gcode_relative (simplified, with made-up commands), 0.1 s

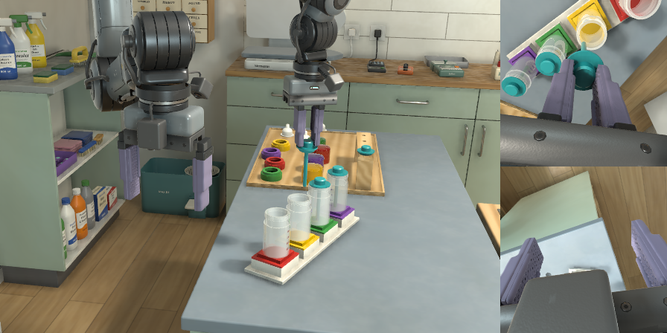R 369 -437 282, 0 0 -100, -94 -35 0, 94. L 315 -5 248, -1 0 -100, -63 -78 0, 22. Base. Camera 931 -964 605, -58 74 -35, 78 63 2

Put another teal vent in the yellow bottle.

T2 G91 G1 X-0.4 Y-2.5 Z-0.1 A0.0 B0.0 C0.0 S15.8
